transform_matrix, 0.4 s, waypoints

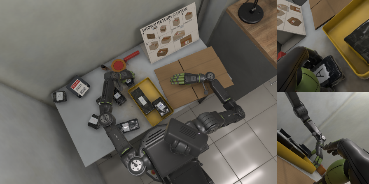R 372 -275 73, 45 70 -55, 13 56 82, 96, tips 15 -14 121, 21 106 124, 4 106 125, -13 107 122, -28 104 102. L 586 -6 15, -1 0 -100, 0 100 0, 54, tips 16 -11 124, 20 -80 125, 3 -80 125, -13 -79 121, -28 -88 109. Base. Camera 52 121 1482, 27 -9 -96, -51 -86 -6
right matrix: -0.884 0.132 0.449 0.372 0.440 0.559 0.702 -0.275 -0.158 0.818 -0.553 0.073; gripper: 0.096; thumb: 0.015 -0.014 0.121; index: 0.021 0.106 0.124; middle: 0.004 0.106 0.125; ring: -0.013 0.107 0.122; little: -0.028 0.104 0.102
left matrix: -1.000 -0.001 -0.009 0.586 -0.001 1.000 0.004 -0.006 0.009 0.004 -1.000 0.015; gripper: 0.054; thumb: 0.016 -0.011 0.124; index: 0.020 -0.080 0.125; middle: 0.003 -0.080 0.125; ring: -0.013 -0.079 0.121; little: -0.028 -0.088 0.109
base: 0.000 0.000 0.000

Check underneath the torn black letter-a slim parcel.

right matrix: -0.884 0.131 0.449 0.373 0.440 0.557 0.704 -0.275 -0.158 0.820 -0.550 0.071; thumb: 0.016 -0.016 0.120
left matrix: -1.000 -0.004 -0.019 0.582 -0.003 0.999 -0.045 0.001 0.019 -0.045 -0.999 0.073; gripper: 0.039; thumb: 0.018 -0.047 0.116; index: 0.020 -0.060 0.121; middle: 0.004 -0.066 0.122; ring: -0.012 -0.075 0.121; little: -0.028 -0.088 0.110
